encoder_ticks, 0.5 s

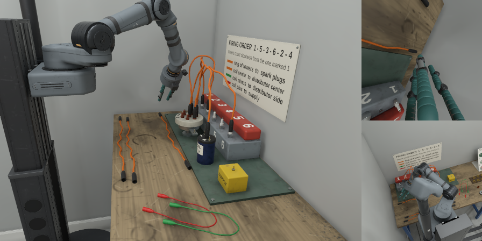R joints 48 -78 61 93 67 42 63, 492 269 138, -8 62 -78, -90 29 32, 40. Torso joints 936. Base. Camera 174 -991 515, 29 88 -37, 95 -31 3
2594,1162,2744,3102,2810,2529,2766,40,936,0,0,2048

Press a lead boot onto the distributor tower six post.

2745,997,2933,2994,3099,2538,2566,40,935,0,0,2048
